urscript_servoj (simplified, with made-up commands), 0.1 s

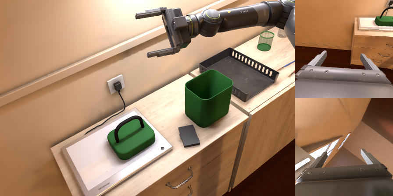R joints 7 89 119 -17 1 71, 551 -345 585, 84 52 11, -36 70 -62, 110. L joints 3 31 98 -112 49 -50, 556 295 162, 70 -51 -50, -64 -76 -11, 110. Torso joints 883. Camera 386 275 940, 21 -70 -68, -98 -19 -11
right: servoj([0.1278, 1.5524, 2.0740, -0.2890, 0.0182, 1.2362])
right: rq_move(0)
left: servoj([0.0528, 0.5434, 1.7091, -1.9616, 0.8636, -0.8650])
left: rq_move(0)
set_torso([0.883])

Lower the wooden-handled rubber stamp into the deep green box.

right: servoj([0.0381, 1.4585, 2.0173, -0.0388, -0.2225, 1.1239])
